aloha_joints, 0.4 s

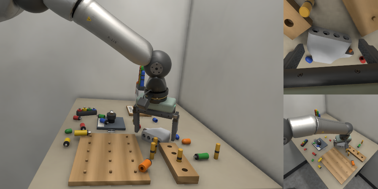R joints 12 61 7 60 10 55 -76, 738 -59 31, 12 22 -97, -87 49 0, 110. Torso joints 496. Base. Camera 577 -678 281, 17 96 -20, 98 -15 10
[0.217, 1.067, 0.116, 1.041, 0.175, 0.957, -1.324, 1.00, 0.496, 0.000, 0.000, 0.000]

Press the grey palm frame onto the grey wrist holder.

[0.214, 1.094, 0.118, 1.037, 0.174, 0.932, -1.325, 1.00, 0.496, 0.000, 0.000, 0.000]
